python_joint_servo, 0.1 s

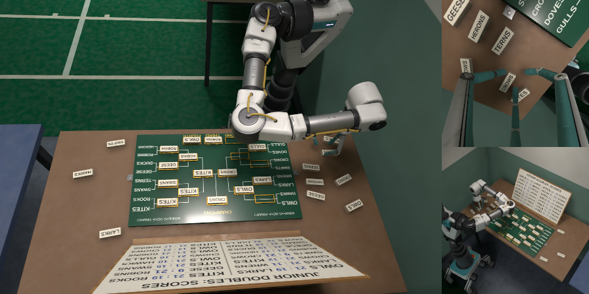R joints 85 27 -78 112 -98 100 93, 423 -9 856, 0 -1 -100, -98 18 0, 48, tips 0 -30 200, 26 15 200, -26 16 200. Torso joints 270. Base. Camera 826 -594 1743, -47 18 -87, 24 97 8
arm.servo_j([1.483, 0.477, -1.370, 1.947, -1.702, 1.750, 1.623])
arm.gripper.move(0.048)
arm.move_thumb(0.000, -0.030, 0.200)
arm.move_index(0.026, 0.015, 0.200)
arm.move_middle(-0.026, 0.016, 0.200)
torso.move(0.270)
base.move(0.000, 0.000, 0.000)

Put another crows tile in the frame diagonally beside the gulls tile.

arm.servo_j([1.489, 0.382, -1.384, 1.874, -1.718, 1.738, 1.646])
arm.move_index(0.026, 0.015, 0.199)
